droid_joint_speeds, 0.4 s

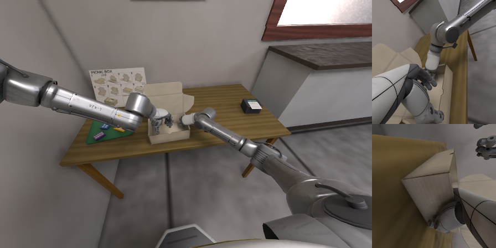R joints 37 32 -40 87 50 -43 -59, 762 -137 826, 66 -4 -75, 6 100 0, 4, tips 18 46 134, 24 65 133, 7 67 134, -11 68 131. L joints 100 45 -116 115 46 -30 69, 609 15 958, 2 9 -100, -64 77 6, 60, tips 12 -13 134, 25 -89 135, 6 -89 135, -12 -89 131. Torso joints 743. Base. Head -11 44. Camera 133 -17 1445, 70 -13 -70, -19 -98 0

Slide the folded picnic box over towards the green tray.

[-0.01, 0.01, 0.00, 0.02, -0.01, 0.00, 0.01, 1.00, 0.000, 0.000, 0.000, 0.000, 0.000, 0.000, 0.000, 0.000, 0.000, 0.000, 0.000, 0.000, 0.00, 0.00, 0.00, 0.01, -0.01, -0.01, 0.01, 0.43, 0.000, 0.000, 0.000, 0.000, 0.000, 0.000, 0.000, 0.000, 0.000, 0.000, 0.000, 0.000, 0.000, 0.204, 0.088, 0.004, 0.00, 0.00]
